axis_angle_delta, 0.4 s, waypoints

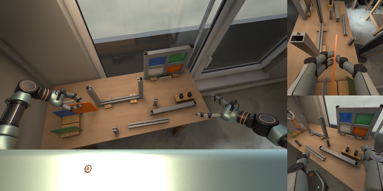R 405 -332 1061, 60 65 -48, 71 -70 -7, 126, tips 0 -75 146, 12 74 147, -12 74 147. L 429 359 1022, 5 -65 -75, -99 -12 4, 0, tips 0 7 145, 12 -8 146, -12 -8 146. Base. Head 0 61. Camera 118 0 1684, 48 0 -87, 0 -100 0

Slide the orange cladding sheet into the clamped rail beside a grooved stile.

right position: 0.0 0.0 0.0
left position: 5.7 -11.5 7.9; rotation: -0.31 -0.59 0.74 2.8; thumb: 0.0 -2.3 -1.4; index: 0.0 1.9 -1.0; middle: 0.0 1.9 -1.0
